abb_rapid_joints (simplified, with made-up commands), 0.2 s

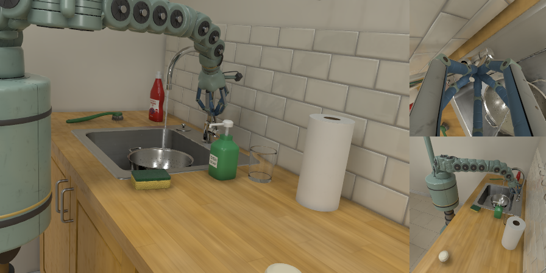R joints 83 30 -29 0 15 19 -168, 673 -381 306, 57 -1 -82, -60 68 -43, 3, tips 0 -10 190, 6 -2 190, 3 4 189, -5 6 190, -12 -4 191. Torso joints 287. Camera -685 -638 571, 95 20 -25, 23 -97 10
MoveAbsJ [82.7,30.4,-28.7,0.4,15.3,18.8,-167.6], v10, fine, tool0;
g_MoveTo 3.1;
Set_thumb [0.0,-10.2,189.7];
Set_index [5.9,-1.9,190.1];
Set_middle [3.0,4.2,189.4];
Set_ring [-4.6,6.3,190.1];
Set_little [-12.5,-4.0,191.2];
Set_torso [287.3];

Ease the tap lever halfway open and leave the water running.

MoveAbsJ [83.0,30.4,-28.8,0.3,15.5,18.9,-167.6], v20, fine, tool0;
g_MoveTo 47.7;
Set_thumb [0.0,18.8,174.7];
Set_index [-37.1,12.1,161.2];
Set_middle [-21.9,-29.3,163.0];
Set_ring [17.4,-29.2,165.0];
Set_little [36.0,9.9,159.2];
